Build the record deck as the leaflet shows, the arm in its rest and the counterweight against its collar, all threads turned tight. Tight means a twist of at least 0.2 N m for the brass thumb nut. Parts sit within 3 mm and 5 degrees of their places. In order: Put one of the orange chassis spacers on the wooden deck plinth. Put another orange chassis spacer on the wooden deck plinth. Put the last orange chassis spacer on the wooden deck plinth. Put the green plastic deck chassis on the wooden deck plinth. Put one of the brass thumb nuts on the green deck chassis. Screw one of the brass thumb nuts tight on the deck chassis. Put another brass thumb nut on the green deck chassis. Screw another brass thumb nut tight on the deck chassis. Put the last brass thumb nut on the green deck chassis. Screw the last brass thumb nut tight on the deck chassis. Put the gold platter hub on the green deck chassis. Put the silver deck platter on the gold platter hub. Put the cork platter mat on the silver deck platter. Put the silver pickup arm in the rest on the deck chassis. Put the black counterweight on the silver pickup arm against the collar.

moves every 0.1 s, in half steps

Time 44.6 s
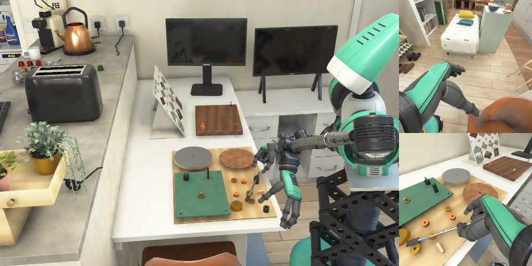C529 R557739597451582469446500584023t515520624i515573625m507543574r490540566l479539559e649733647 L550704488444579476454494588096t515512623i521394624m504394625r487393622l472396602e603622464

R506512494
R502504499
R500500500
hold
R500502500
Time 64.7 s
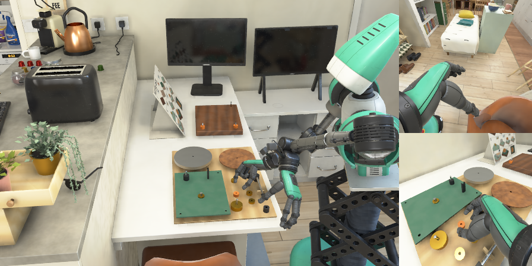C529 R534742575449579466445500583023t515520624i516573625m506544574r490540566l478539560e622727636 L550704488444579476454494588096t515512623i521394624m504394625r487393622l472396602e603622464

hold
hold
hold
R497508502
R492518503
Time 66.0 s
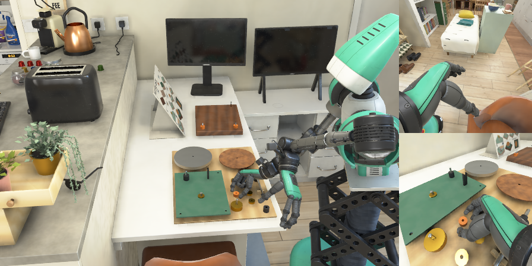C529 R531753575449579466445500583023t515520624i516573625m506544574r490540566l478539560e622728636 L550704488444579476454494588096t515512623i521394624m504394625r487393622l472396602e603622464

hold
Rt500503500i499499500
Rt500509500i499493500
Rt500512500i500490500
Rt500511500i501489500
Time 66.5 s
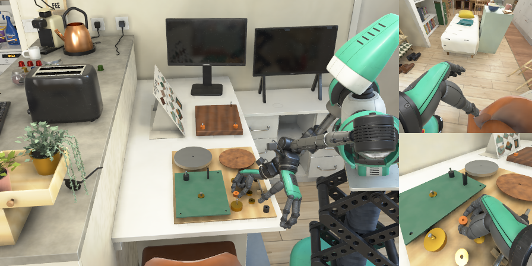C529 R531753575449579466445500583011t515529624i515566625m506544574r490540566l478539560e622728636 L550704488444579476454494588096t515512623i521394624m504394625r487393622l472396602e603622464

Rt500503499i500497499m500500499
Rt501508497i501492497m500500497r500500498l501500498
Rt501514495i502486495r500500497
Rt501515496i502485496m500500497l501500497
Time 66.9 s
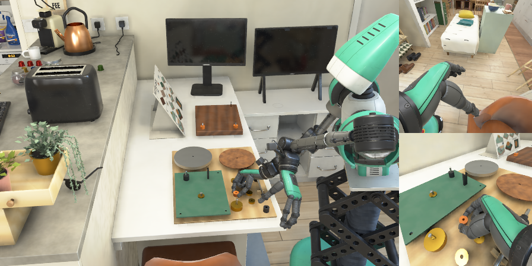C529 R531753575449579466445500583009t515530623i515564624m506544572r490540564l479539558e622728636 L550704488444579476454494588096t515512623i521394624m504394625r487393622l472396602e603622464

R500498500m500500497r500500497
R500492500t501515496m500500497r500500497l501500497
R500486500m500500497
R501478502m500500497r500500497l500500498
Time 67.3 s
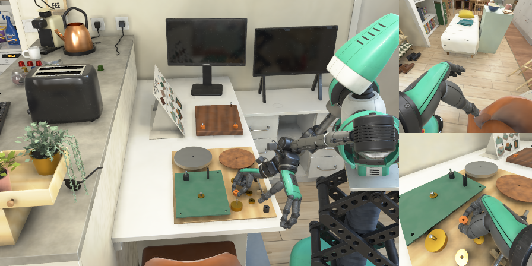C529 R531751575449579466445500583008t515531624i515564625m507544568r490540561l479539555e622728636 L550704488444579476454494588096t515512623i521394624m504394625r487393622l472396602e603622464

R501472502m500500497l500500498
R500472500
R502476499m500500497r500501498l500501498
R500486500
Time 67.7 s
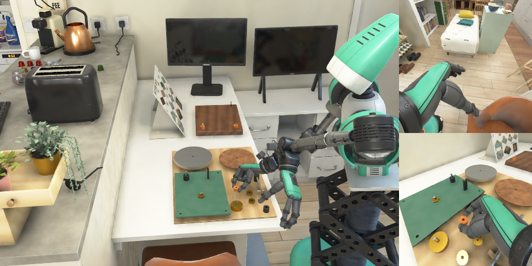C529 R531746575449579466445500583008t515531624i515564625m507544565r490540558l479540553e621727635 L550704488444579476454494588096t515512623i521394624m504394625r487393622l472396602e603622464

R500494500
Rm500501498r500501498l500501499
hold
R501498502
R501494509500502500500r499502499l500501499
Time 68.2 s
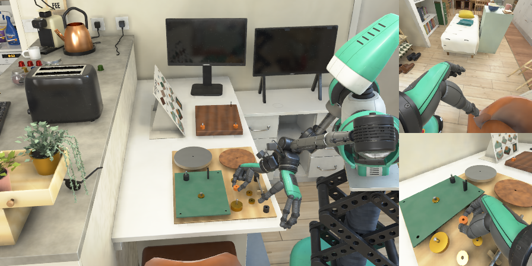C529 R531745575449579466445500583009t515531624i515564625m507545563r490541556l478541551e621727635 L550704488444579476454494588096t515512623i521394624m504394625r487393622l472396602e603622464

R500490523500504500500
R503484547500506500500e506498532
R505480570500508500500e511496545
R504476589500512500500e519496554
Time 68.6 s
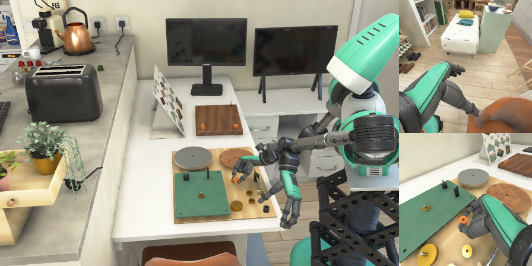C529 R532741587447579469449500586009t515531624i515564625m507545563r490543556l478542551e623727641 L550704488444579476454494588096t515512623i521394624m504394625r487393622l472396602e603622464

R505476600500512500500e524496558
R505478607500512500500e526494561
R505482607500514500500e528490560
R506486609500514500500e531488558
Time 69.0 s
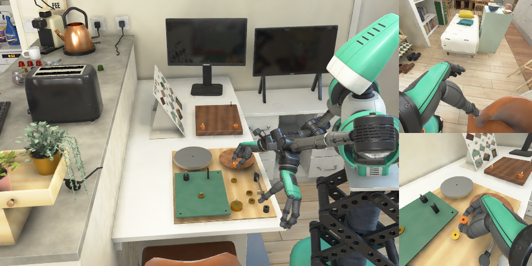C529 R533737610444579474458500591009t515531624i515564625m507545563r490543556l478542551e628726654 L550704488444579476454494588096t515512623i521394624m504394625r487393622l472396602e603622464

R506488609502514499500e535484556
R506490609502514499500e534482554
R505490607500514500500e534480552
R505492607500514500500e534478552
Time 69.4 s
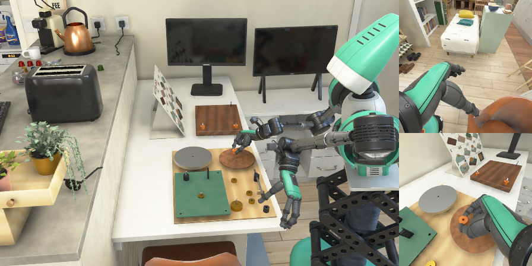C529 R534735633442579479467500594009t515531624i515564625m507545563r490543556l478542551e636722666 L550704488444579476454494588096t515512623i521394624m504394625r487393622l472396602e603622464

R505492607500514500500e535474549
R506492609502514499500e536474546
R506494609502514499500e535472542
R505496607501514502500e534470540
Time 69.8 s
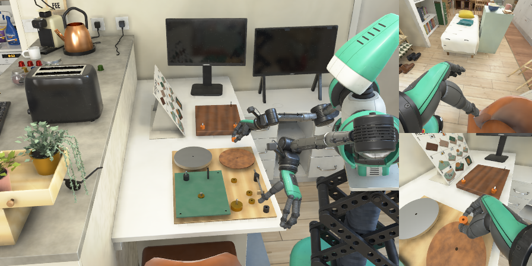C529 R536733657440579486477500597009t515531624i515564625m507545563r490543556l478542551e644716676 L550704488444579476454494588096t515512623i521394624m504394625r487393622l472396602e603621464

R505496607500514500500
R506498609500514500500
R505498610500514500500
R506498609502514499500e523468530
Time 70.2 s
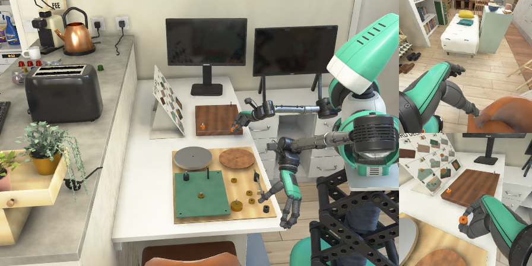C529 R537733680439579491486500599009t515531624i515564625m507545563r490543556l478542551e650710682 L550704488444579476454494588096t515512623i521394624m504394625r487393622l472396602e603621464

R506496609502514499500
R506498609500514500500
R505500607500512500500
R505500607500514500500e508476516
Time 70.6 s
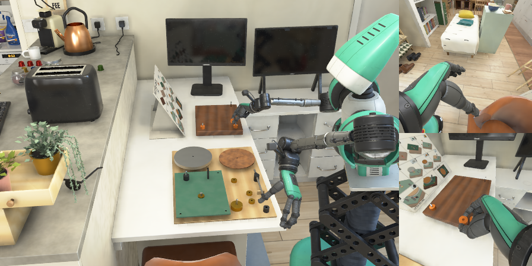C529 R538733704439579497496500600009t515531624i515564625m507545563r490543556l478542551e654705687 L550704488444579476454494588096t515512623i521394624m504394625r487393622l472396602e603622464

R506502609500514500500
R506500609503514501500
R506502609503514501500
R503502608500514500500e485488507
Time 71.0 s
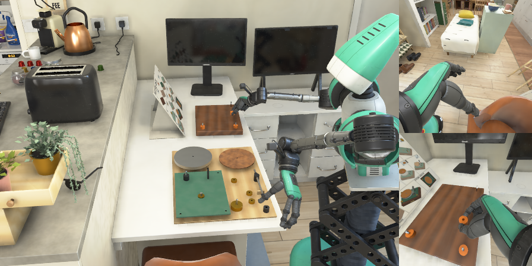C529 R540733727438579504506500600009t515531624i515564625m507545563r490543556l478542551e653701689 L550704488444579476454494588096t515512623i521394624m504394625r487393622l472396602e603621464

R503504608500514500500
R503502608502514499500
R505506607502514499500
R504506606501514502500
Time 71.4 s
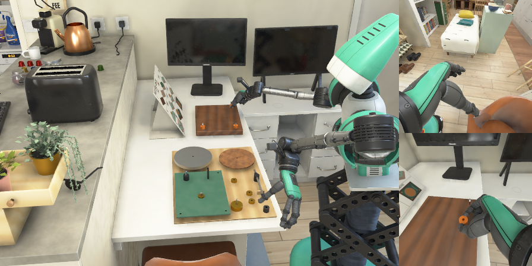C529 R541734748439579509514500599009t515531624i515564625m507545563r490543556l478542551e647700690 L550704488444579476454494588096t515512623i521394624m504394625r487393622l472396602e603621464

R503506604501514502500
R502506595502512499500
R502506583502510499500
R501506558502508499500
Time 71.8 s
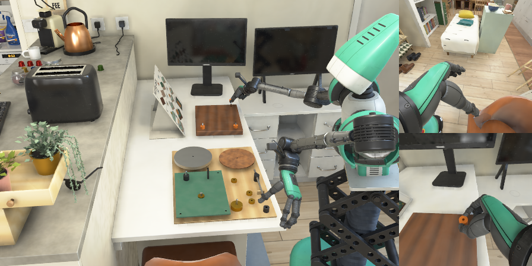C529 R543735771440579514523500597009t515531624i515564625m507545563r490543556l478542551e636697689 L550704488444579476454494588096t515512623i521394624m504394625r487393622l472396602e603621464

R499504533
R498500515503504501500
hold
R500500500
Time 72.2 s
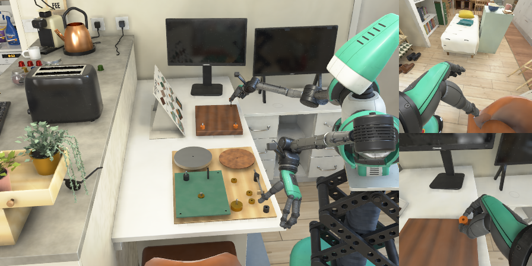C529 R543736774440579516525499597009t515531624i515564625m507545563r490543556l478542551e631696688 L550704488444579476454494588096t515512623i521394624m504394625r487393622l472396602e603621464

R500500500500500500500
hold
hold
R501500497
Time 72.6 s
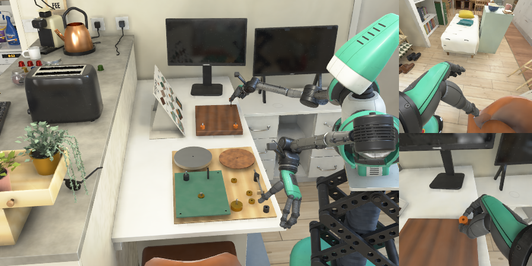C529 R543736774440579516525500597009t515531624i515564625m507545563r490543556l478542551e631696688 L550704488444579476454494588096t515512623i521394624m504394625r487393622l472396602e603621464

R502502496
R503508498
R502514499
R501514497
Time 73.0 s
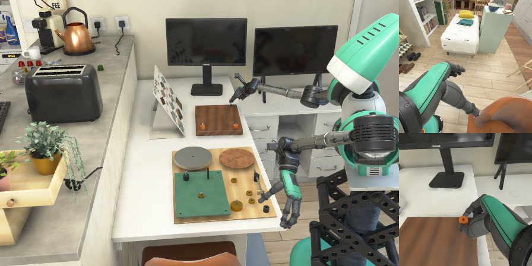C529 R543738773440579516525500597009t515531624i515564625m507545563r490543556l478542551e632697688 L550704488444579476454494588096t515512623i521394624m504394625r487393622l472396602e603621464

R500508500
R500504500
hold
hold
hold
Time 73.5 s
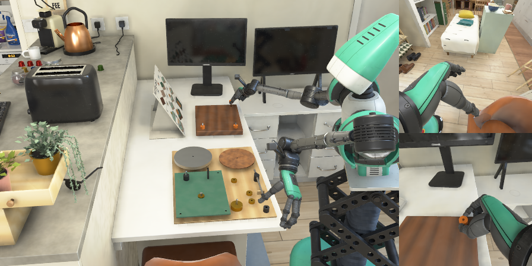C529 R543739773440579516525499597009t515531624i515564625m507545563r490543556l478542551e632697687 L550704488444579476454494588096t515512623i521394624m504394625r487393622l472396602e603621464

R500504500
R500512500
R500522500
R500526500
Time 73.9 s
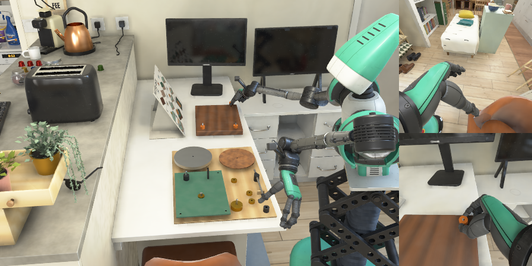C529 R543742773440579516525499597009t515531624i515564625m507545563r490543556l478542551e631698687 L550704488444579476454494588096t515512623i521394624m504394625r487393622l472396602e603621464

R500524500
R502516499t500511497i502489497
R500508500t500504499i501496499
Rt500499500i500501500
